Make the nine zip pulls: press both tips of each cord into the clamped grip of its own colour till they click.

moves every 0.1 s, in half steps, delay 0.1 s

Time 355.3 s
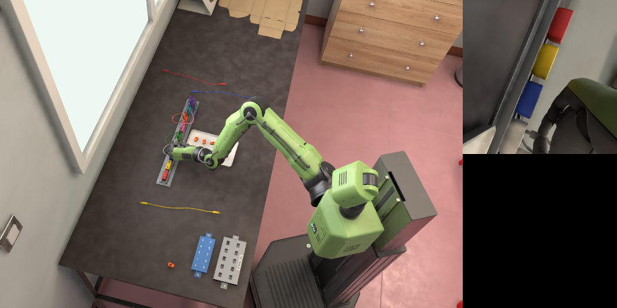C557 R469903518459531586410502456000t518540606i518557608m506545563r490543556e546823505

R504520502
R504520502500502498500
R504518500
R504520500
R502518500
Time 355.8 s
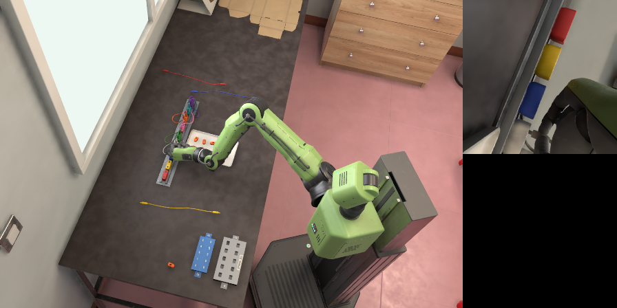C557 R469904518459530586410501457000t516541606i518558608m506545563r490543556e545824504

Rt507525479i508471474
hold
R502518500
hold
hold
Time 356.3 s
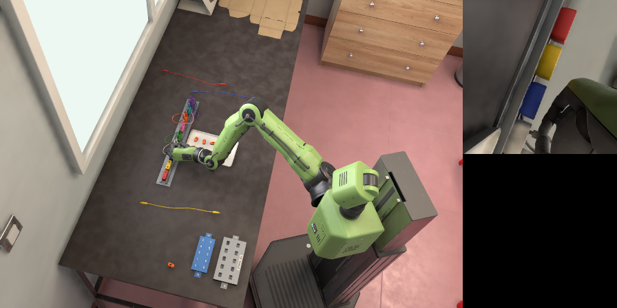C557 R469904518459530586410501457000t516541606i518558608m506545563r490543556e545824504

hold
R502520500
R502522502
Rt506525478i507472477
R504518502
R504518500
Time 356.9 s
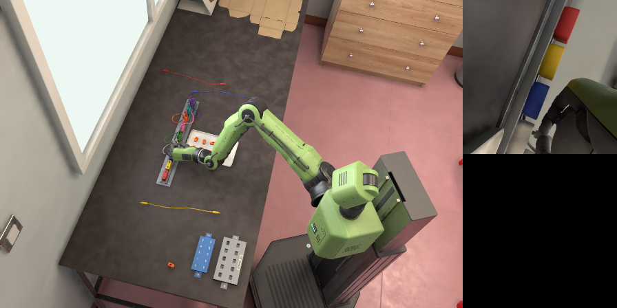C557 R469905519459531586410501457000t515542605i518558608m506545563r490543556e544825504

hold
R502518498
hold
R504518500
hold
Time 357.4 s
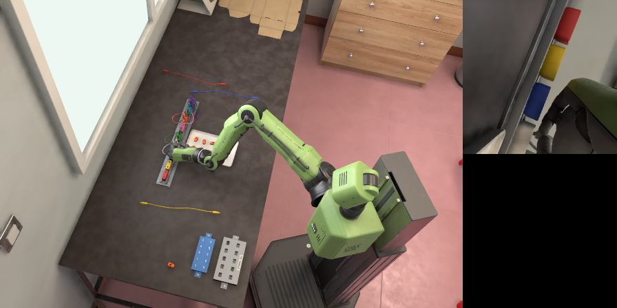C557 R469905519459530586410501457000t514542605i518558608m506545563r490543556e544825504

hold
hold
R508514499
R510514501
hold
R508514499
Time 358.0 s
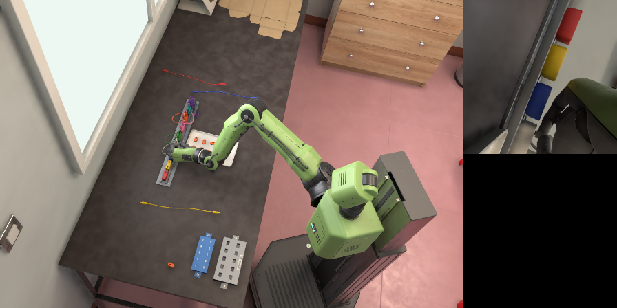C557 R469905519460531586410502457000t515543605i518559608m506545563r490543556e544825504

R506516499
hold
hold
hold
hold
R508516499
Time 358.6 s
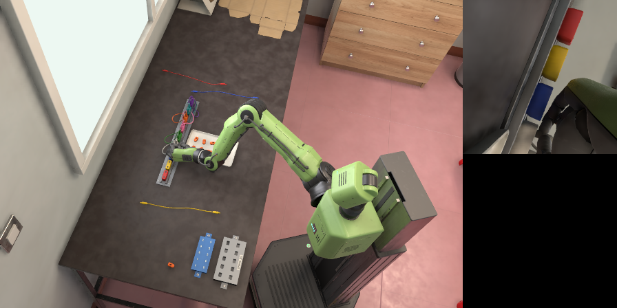C557 R470906519460530586410501457000t515543605i518559608m506545563r490543556e544825504

R510516501500500498500
R510518501
hold
hold
R506508499
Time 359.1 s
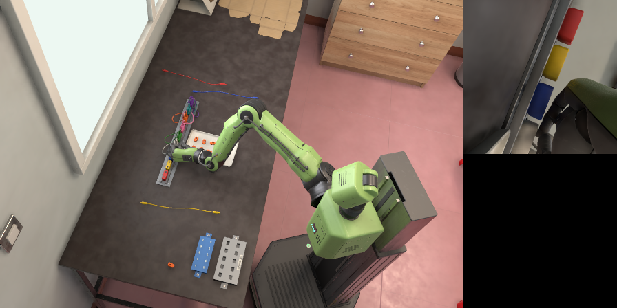C557 R470906519460530587409501458000t515544605i518560608m506545563r490543556e544825504

R506500499t506518485i506475484
R506498499500498496500t502507496i502490496
Rt500499500i500501500
Rt499498500i500502500
Rt499496499i499503499
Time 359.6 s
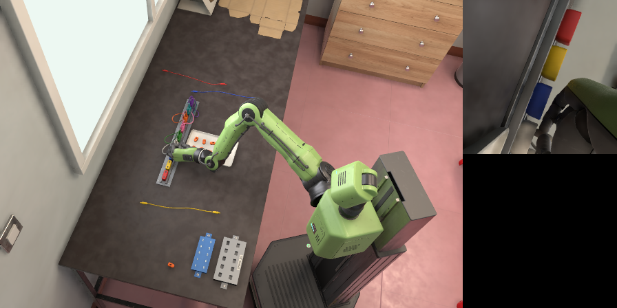C557 R471906518460531586410502457000t515543605i518562609m506545563r490543556e545825505

Rt499495500i499502499
Rt501488503i500505499m500499505r500498504
Rt502489503m500500506r500499505
Ri500504499m500500506r500499505
Rt502497500i500499500m500500506r500499505
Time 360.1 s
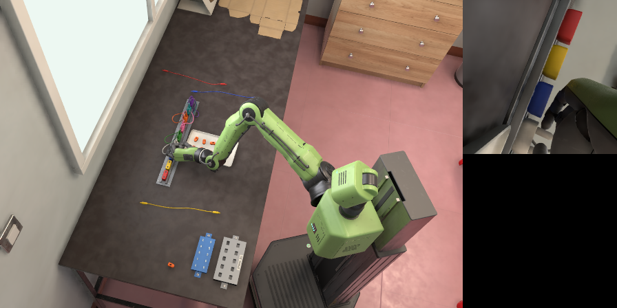C557 R471906519460531586410502457011t516531607i517569608m506545568r490542560e545825505

Rt501499499i500496500m500499505r500499505
Ri500495500m500499504r500499504
hold
hold
R510488483500498500500
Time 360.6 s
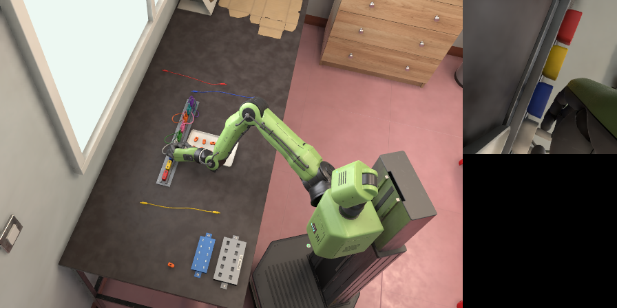C557 R471906519460531586410502457010t517529606i517565608m506544574r490540566e545825505

R519476468500496500500i500499500
R523460467494496503500
R522452476490498505500
R526454483485502510500
R531462487479506512500
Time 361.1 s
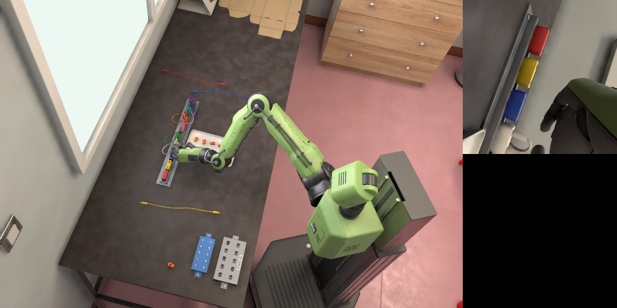C557 R476897512457535584411498455010t517529606i518565608m506544574r490540566e553822511

R527470487481506512500
R519478488485506510500
R509488493491504507500
R504496498
hold
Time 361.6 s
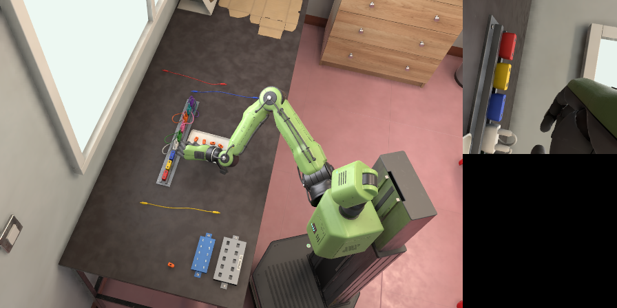C557 R481891509458543580409484461010t517529606i518564608m506544574r490540566e564826521

hold
B500500499
B500500492
B500500480
B500500465
R502498502 B500500451
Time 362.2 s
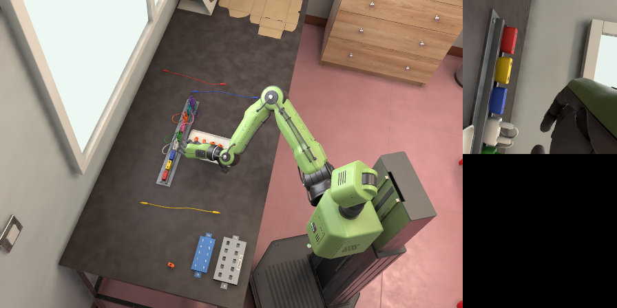C557 R484892513460542581408484463010t517529606i518564608m506544574r490540566e567826523

B500500440
R502500502500500500500 B500500433
B500500429
B500500427
B500500428
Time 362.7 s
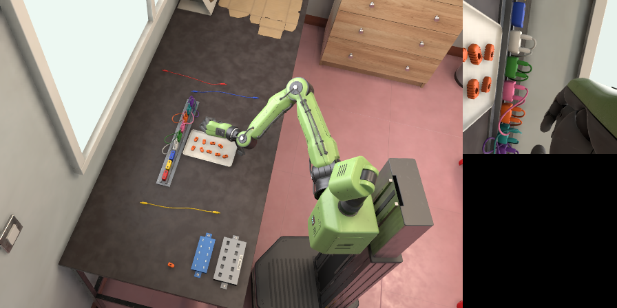C557 R510891544479542588402484485010t517529606i518564608m506544574r490540566e594827535

B500500433
B500500440
B500500450
B500500462
R498500498 B500500476
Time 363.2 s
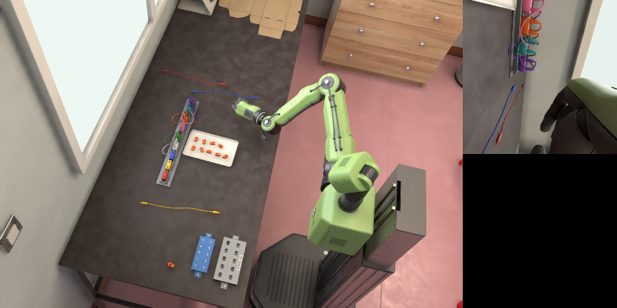C557 R545891570501543591402484508010t517529606i518564608m506544574r490540566e625827541

B501500491
R498500498 B510500510
B524501529
R492504499 B537501543
B539502544
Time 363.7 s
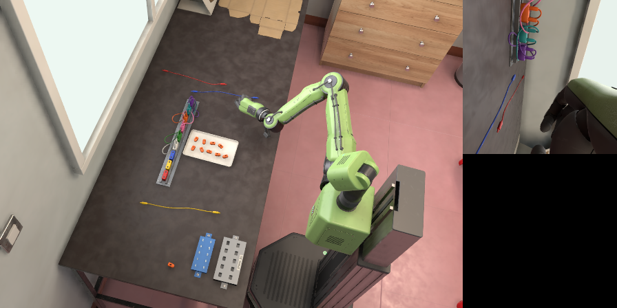C557 R542891571501542591402484509010t517529606i518564608m506544574r490540566e620826542

B531501535
R506496499500500500500 B515500516
hold
hold
hold
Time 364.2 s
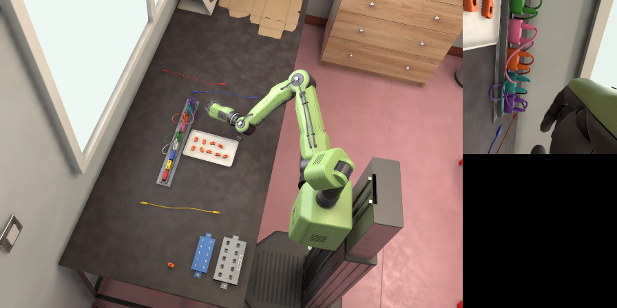C557 R514892565492542590401485499010t517529606i518564608m506544574r490540566e595826543

hold
hold
hold
R509498505499506506500
R513498509497512510500
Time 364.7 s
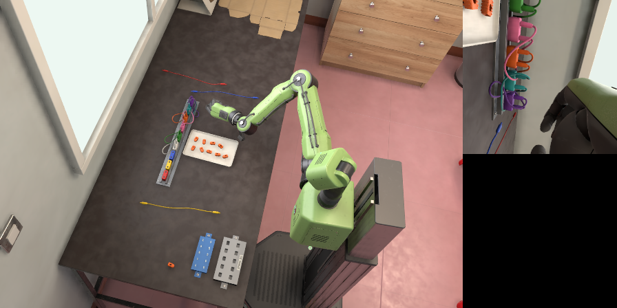C557 R514891565492542590401484499010t517529606i518564608m506544574r490540566e595826543

R520496514496518517500
R526494517494522521500
R530494519494524523500
R532494521492524523500
R533496523491524525500
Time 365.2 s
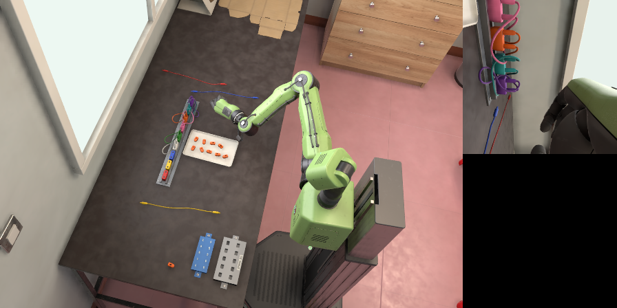C557 R520890569500546589406469516010t517529606i518564608m506544574r490540566e598829544

R533496525491526525500
R529496527491524525500
R523496526487522526500
R517500526485520526500
R511504529483520526500
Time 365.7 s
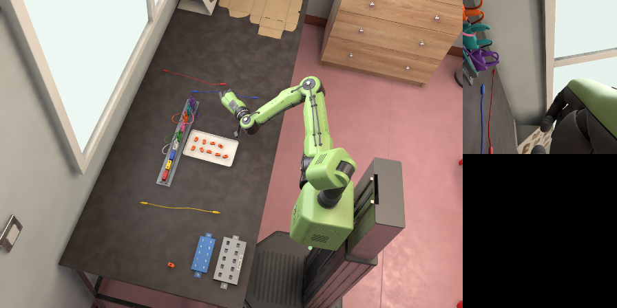C557 R528890575508556583422452540010t517529606i518564608m506544574r490540566e608841546

R503506530480518524500
R493510529480516524500
R485512530478516524500
R479514530478516524500
R473516529478514524500
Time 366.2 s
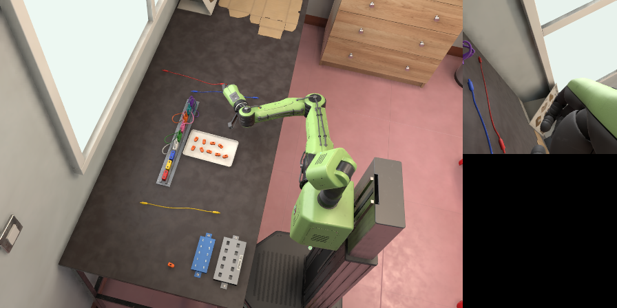C557 R528893582506572569443446562010t517529606i518564608m506544574r490540566e614866544

R469516529478514522500
R465516530476516523500
R461518528476516523500
R459518528476516521500
R457518529476516521500
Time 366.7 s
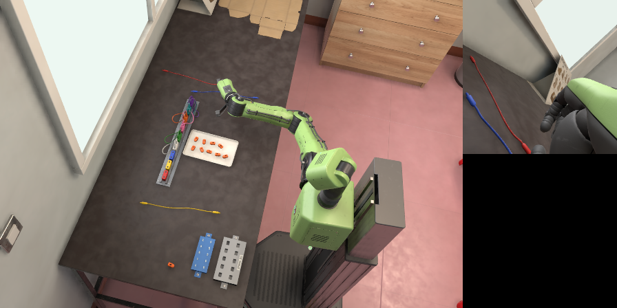C557 R518899590498586550465452581010t517529606i518564608m506544574r490540566e601885537

R455518527474516521500
R453520527474516521500
R452518525474516519500
R452518525474516519500
R452518523474516519500
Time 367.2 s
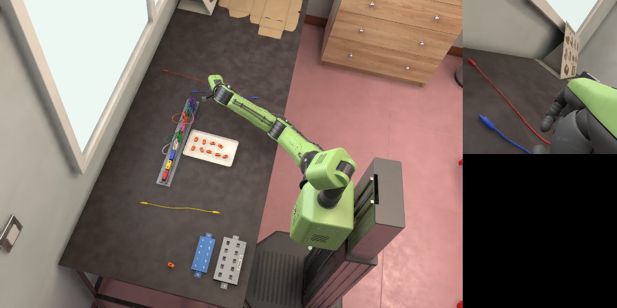C557 R505904596487595529486470594010t517529606i518564608m506544574r490540566e580889530

R454518521474516519500
R456516519476516519500
R459516516478514518500
R469514513482512516500
R479516508485510512500
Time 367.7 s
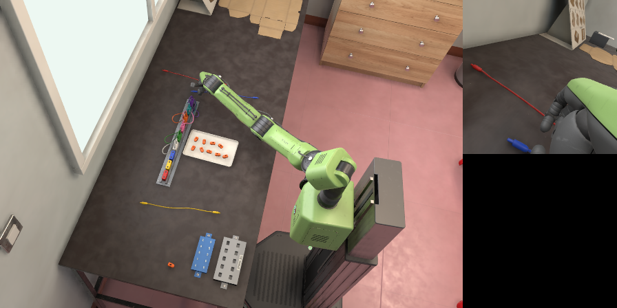C557 R492909601473596508503493600010t517529606i518564608m506544574r490540566e561879526

R488524503493506507500
R496528500
R500522500500500500500
hold
hold
